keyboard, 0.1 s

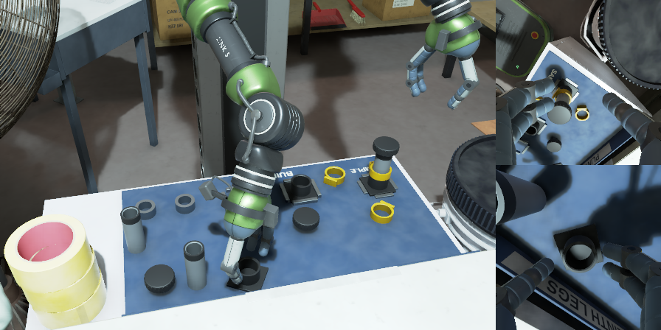R 2 610 516, 0 100 0, 48 0 88, 51, tips 0 -35 145, 12 34 146, -12 33 146. L 352 464 793, 0 100 0, 69 0 -72, 52, tips 0 35 146, 12 -34 147, -12 -34 147. Base. Camera 663, 0 63 78, 100 0 0

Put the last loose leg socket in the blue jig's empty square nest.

R> f5 x9 thumb 0 2 0
